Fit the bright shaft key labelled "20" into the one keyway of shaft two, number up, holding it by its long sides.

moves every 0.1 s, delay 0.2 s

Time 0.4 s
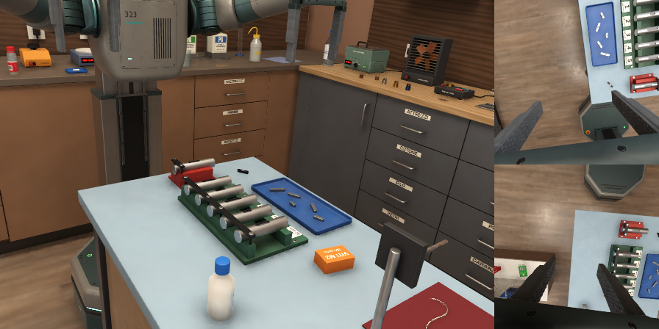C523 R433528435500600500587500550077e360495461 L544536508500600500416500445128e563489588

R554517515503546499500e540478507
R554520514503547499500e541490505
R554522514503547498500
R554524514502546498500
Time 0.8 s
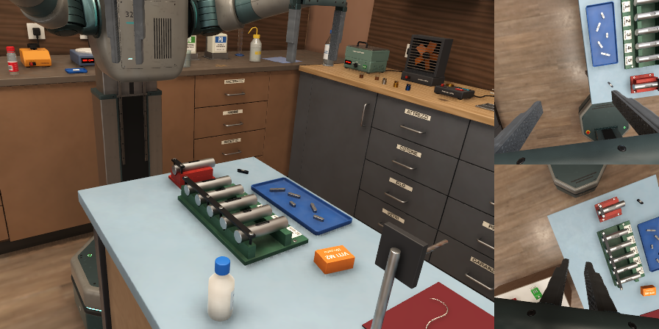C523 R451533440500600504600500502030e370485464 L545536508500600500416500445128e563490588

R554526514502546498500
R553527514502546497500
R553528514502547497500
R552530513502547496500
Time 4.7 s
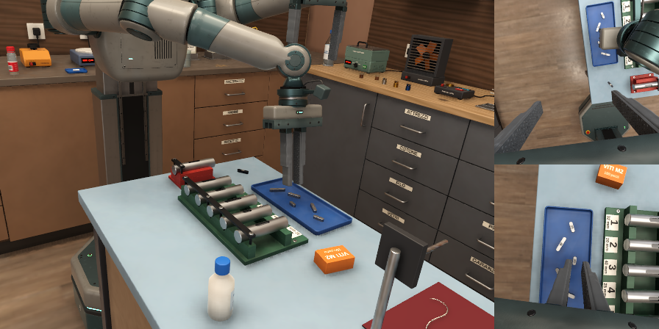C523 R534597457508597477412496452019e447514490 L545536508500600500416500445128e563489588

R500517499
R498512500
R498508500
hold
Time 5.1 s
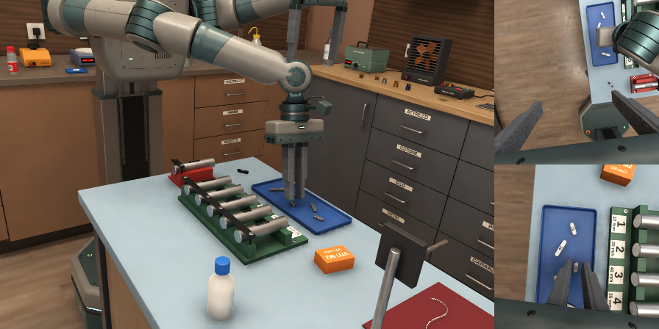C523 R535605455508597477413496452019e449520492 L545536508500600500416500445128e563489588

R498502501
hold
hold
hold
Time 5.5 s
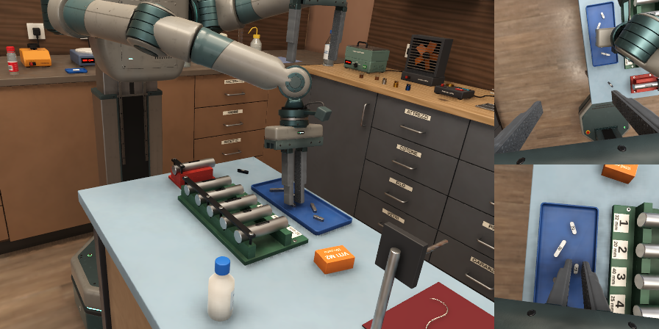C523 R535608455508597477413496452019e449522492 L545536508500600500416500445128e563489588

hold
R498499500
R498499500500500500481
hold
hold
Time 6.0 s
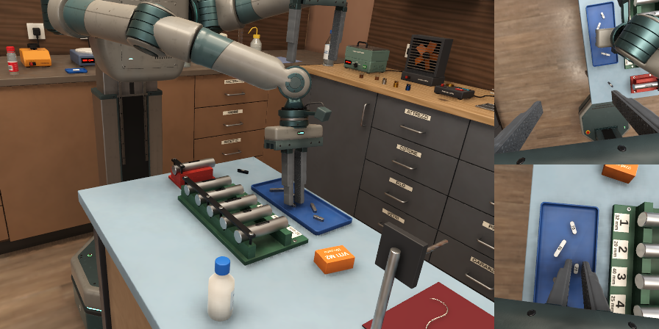C523 R535608455508597476413496452014e449522492 L545536508500600500416500445128e563489588

hold
R498498501
R497493501
R495486501500498499500
R491477499500490499500
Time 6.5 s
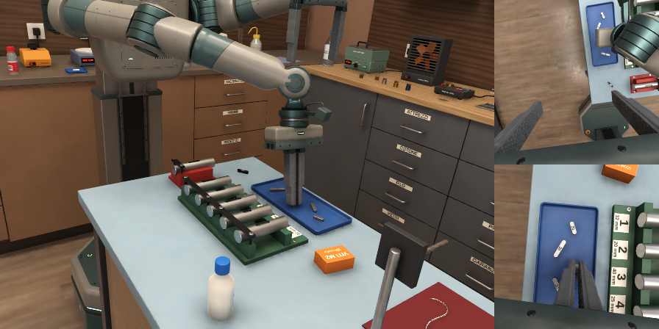C523 R535608455508597477413495452007e449522492 L545536508500600500416500445128e563489588

R487471496500480500500
R482469491501471500500
R478470487501466500500
R475473483501464500500
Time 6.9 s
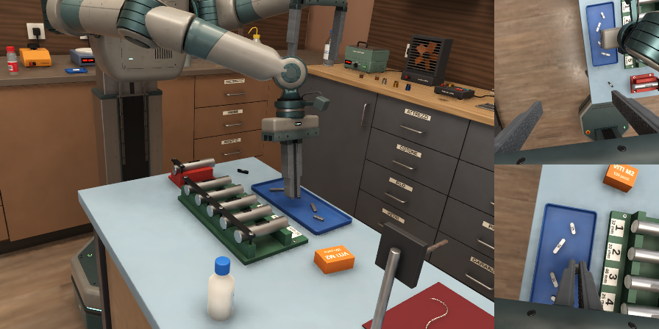C523 R533602454511597477419495441007e445517488 L545536508500600500416500445128e563489588

R473476481501464500500
R472480479500464500500
R472483477500464500500
R471485475500463500500
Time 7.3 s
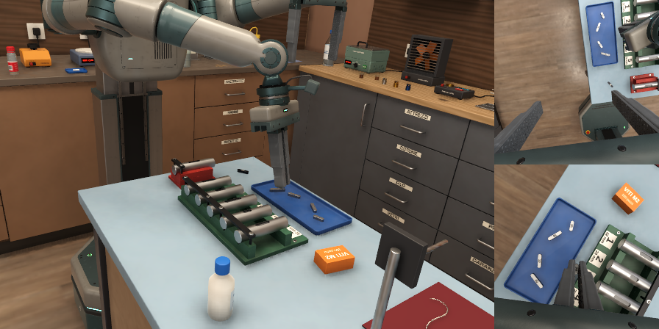C523 R526594449519597484448496415007e433511478 L545536508500600500416500445128e563489589

R471487475500463500500
R470490474500463500500
R470492474500463500500
R470494473500463500500
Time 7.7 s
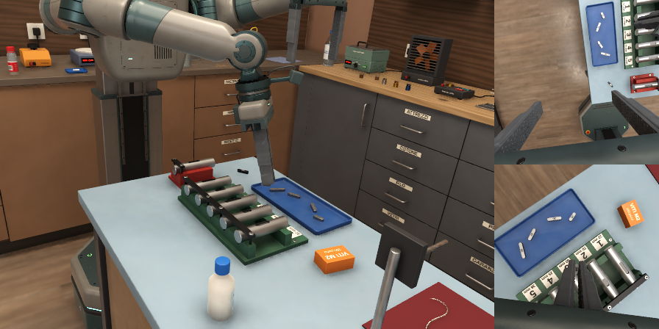C523 R518590442523597491481496402007e421511471 L545536508500600500416500445128e563489589

R472495472500463500500
R473498471500464500500
R475501472500466500500
R480504475500473500500
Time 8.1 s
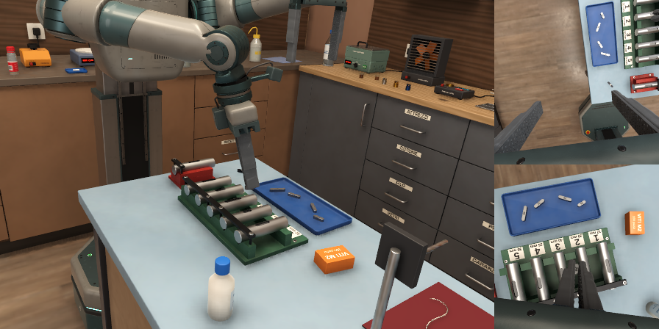C523 R508588432524597502526496404007e415514467 L545536508500600500416500445128e563489589

R486507480500480500500
R492506487
R496503495
hold
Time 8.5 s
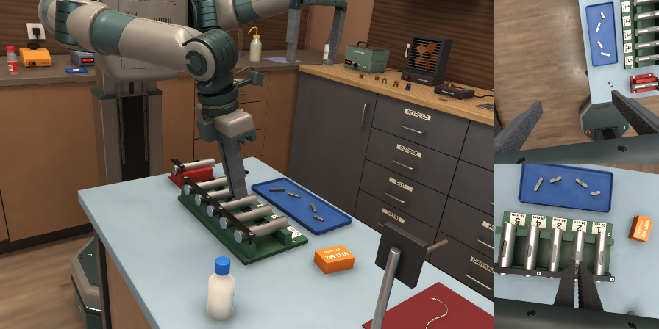C523 R503589423523597510553496415007e419519469 L545536508500600500416500445128e563489589

hold
hold
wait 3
R498499503
hold
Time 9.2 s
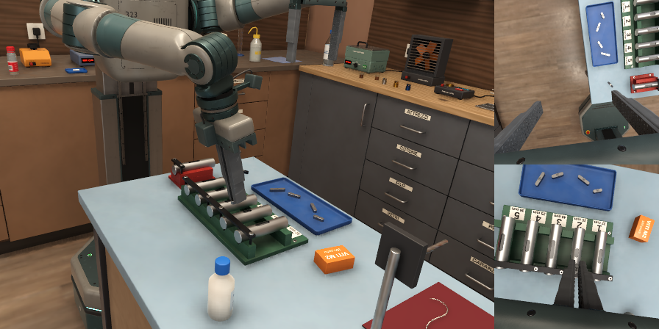C523 R503590422522597510555496417007e421520470 L545536508500600500416500445128e563489589

hold
hold
R505500506501500497500
R512502510503500495500
R515506513505500492500
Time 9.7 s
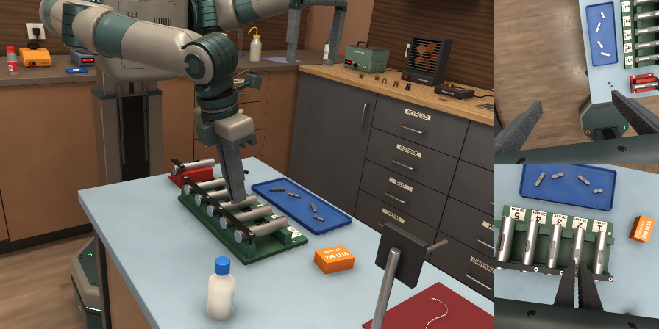C523 R503590422522597510555496417007e421520470 L545536508500600500416500445128e563489589

R514508513506500491500
R509510509506500490500
R505510506505500491500
R501509504504500493500
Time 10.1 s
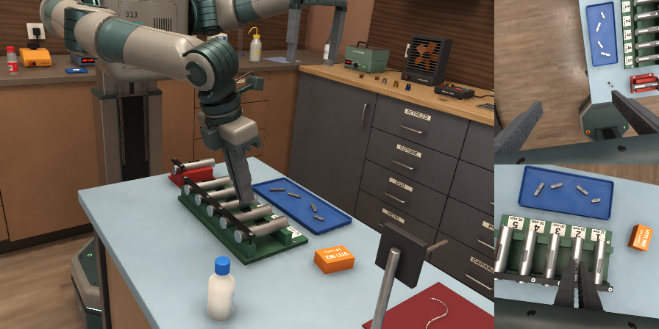C523 R506591425527595513555496416007e422523471 L545536508500600500416500445128e563489589

R499508503
R498507502
R498505502
R497503502
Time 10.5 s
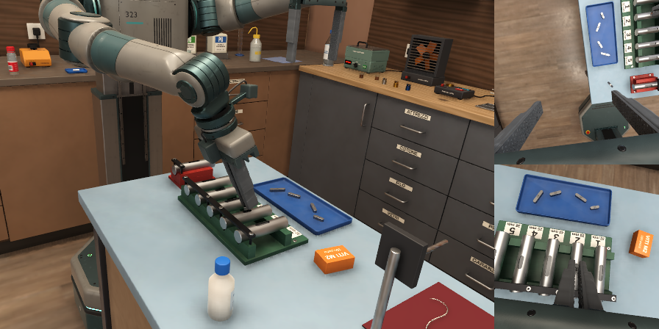C523 R509595426536591519554496416007e419527469 L544536508500600500416500445128e563489589

R496501502
R495501501
R495500501499500501500
R495500501497500504500
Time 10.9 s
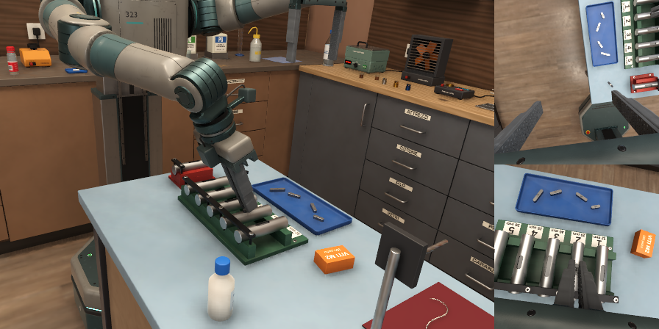C523 R508596426536591519554496416007e419528469 L545536508500600500416500445128e563489589

R496500501494500508500
R498501502493500512500
R498501502492500513500
R499501502494500510500
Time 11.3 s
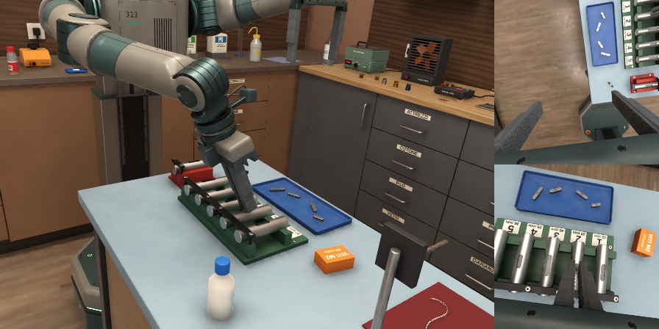C523 R508597426534592517555495416007e419527469 L545536508500600500416500445128e563489589

hold
R498501502
hold
hold
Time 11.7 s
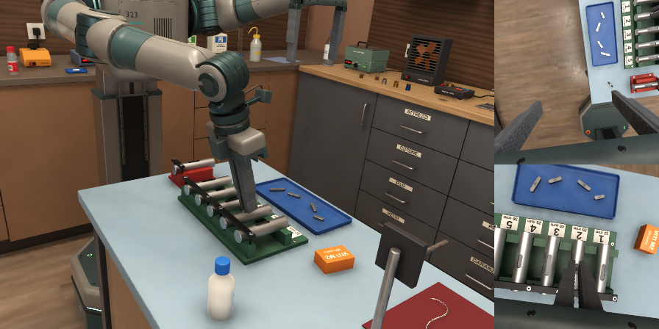C523 R509597426523597511555496417007e427525474 L545536508500600500416500445128e563489588

hold
R498503502
R498505502
R499507503
R499509503
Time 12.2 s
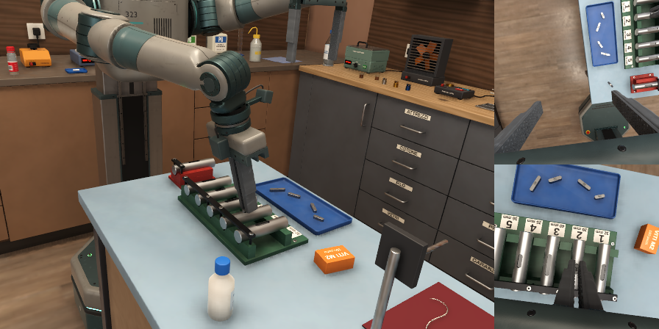C523 R509597426523597510555496417007e427525474 L545536508500600500416500445128e563490589

hold
hold
R498505503
R498502502
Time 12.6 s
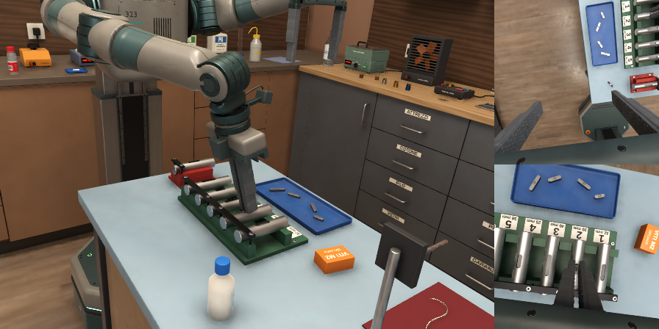C523 R509598426523597510555496417007e427525474 L544536508500600500416500445128e563490588

hold
hold
hold
R498499502
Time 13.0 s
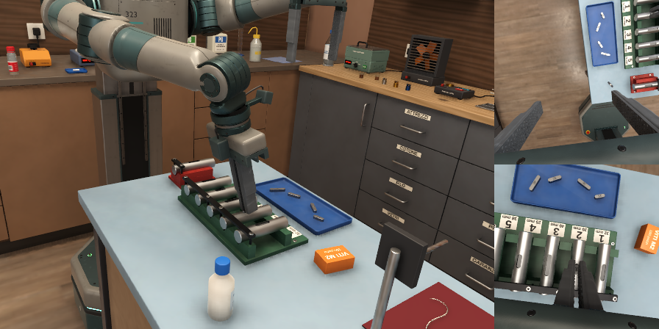C523 R509598426523597510555496417007e427525474 L545536508500600500416500445128e563490588

R498497502
hold
hold
hold
R498498502
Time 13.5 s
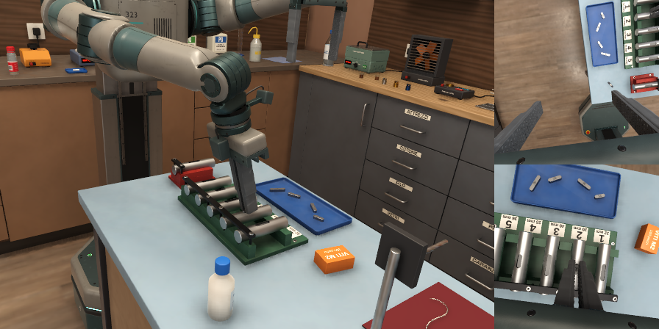C523 R509598426522597510555496417007e427525474 L545536508500600500416500445128e563490589

R498499502499500500517
hold
hold
hold
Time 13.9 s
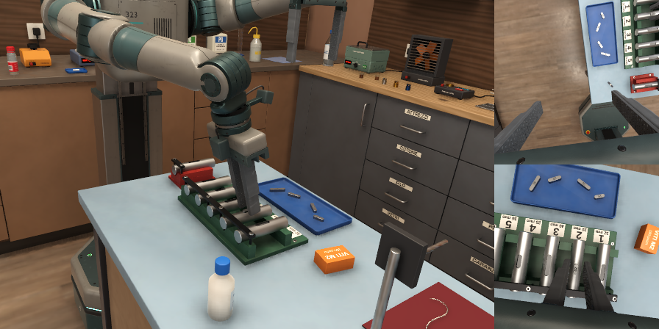C523 R509597426522597510555496417024e427525474 L545536508500600500416500445128e563489589

R498498502500500500536
R497492502
R495484501
R489470502
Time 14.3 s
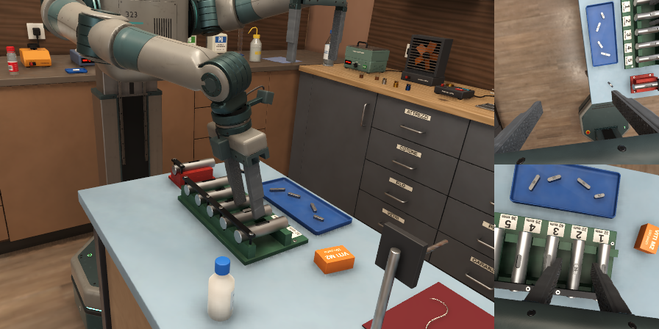C523 R509597426522597510555496417060e427525474 L545536508500600500416500445128e563489589

R482459505
R474452513e457467478
R468451522e447464477
R463455531e441464479
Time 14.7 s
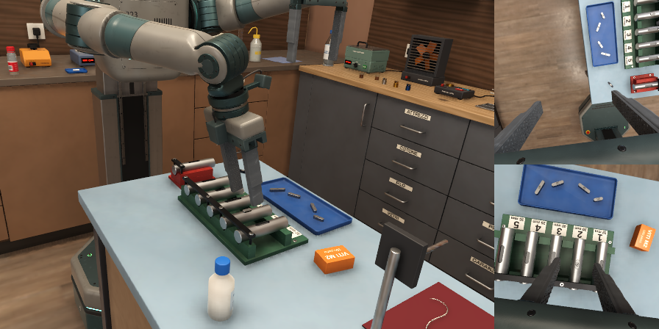C523 R506589427522597509555496417060e423520471 L545536508500600500416500445128e563489589

R461460537
R464469537
R471478532
R481488522
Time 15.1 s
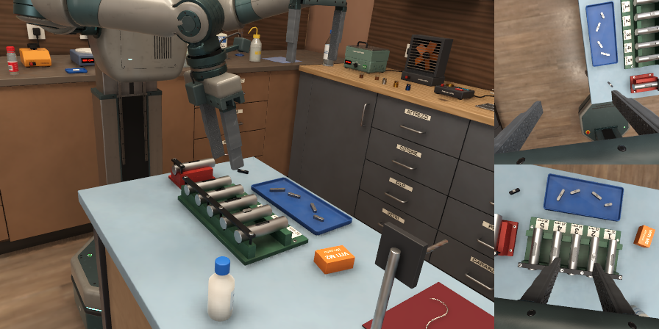C523 R495575435522597508555495417060e403508463 L544536508500600500416500445128e563490589

R490494512
hold
hold
hold
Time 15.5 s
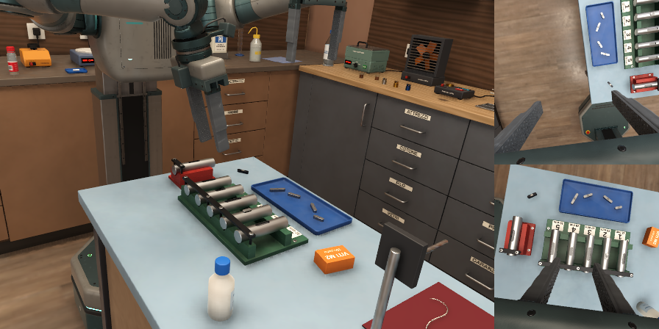C523 R489571442522597509555495417060e392503461 L544536508500600500416500445128e563490589

hold
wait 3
R500499500
hold
hold
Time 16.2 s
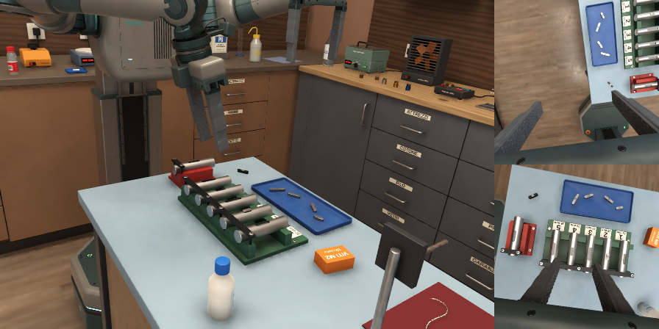C523 R489570442522597510555496417060e392503461 L544536508500600500416500445128e563490589

hold
hold
hold
hold
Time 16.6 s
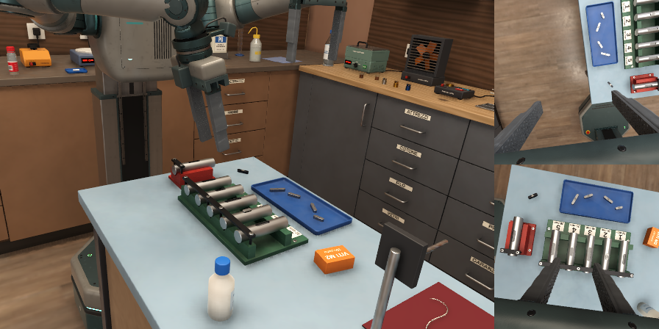C523 R489570442522597510555496417060e393503461 L545536508500600500416500445128e563490589

hold
hold
hold
hold
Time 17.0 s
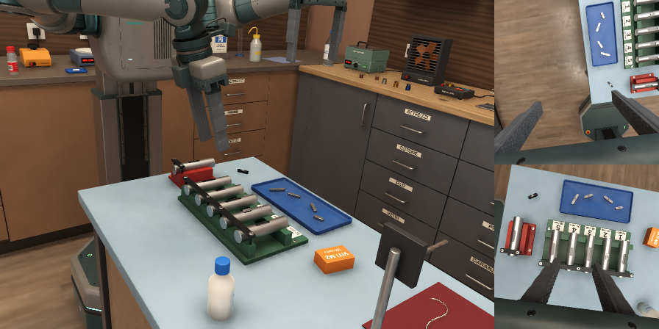C523 R489570442522597510555496417060e393503461 L545536508500600500416500445128e563490589

hold
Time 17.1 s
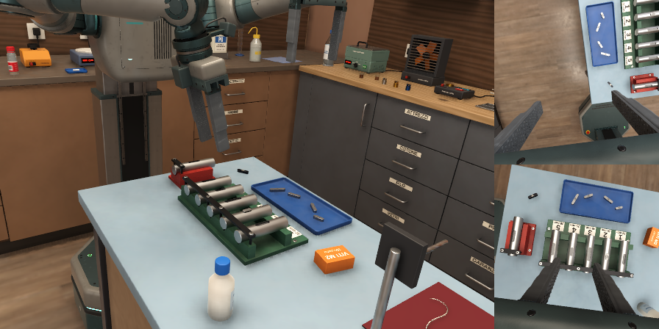C523 R489570442522597510555496417060e393503461 L545536508500600500416500445128e563490589

hold
hold
hold
hold
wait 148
done
